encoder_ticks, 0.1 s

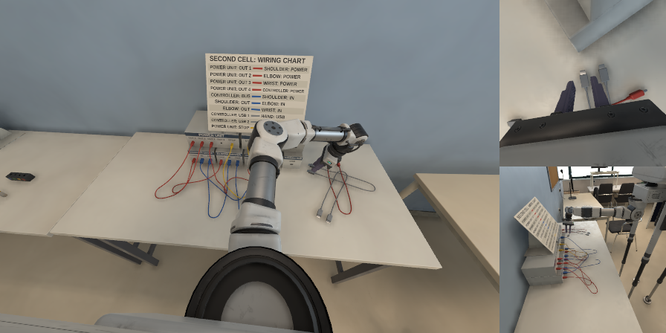R joints -4 94 106 75 -85 -91 -140, 785 -252 51, 12 32 -94, 94 -35 0, 30. Torso joints 645. Base. Head 5 49. Camera 248 7 634, 66 6 -75, 9 -100 0
2002,3121,3251,2900,1077,1009,451,30,645,0,0,2048,2106,2602

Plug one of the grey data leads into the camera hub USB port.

2003,3102,3260,2894,1097,1026,466,30,645,0,0,2048,2106,2602
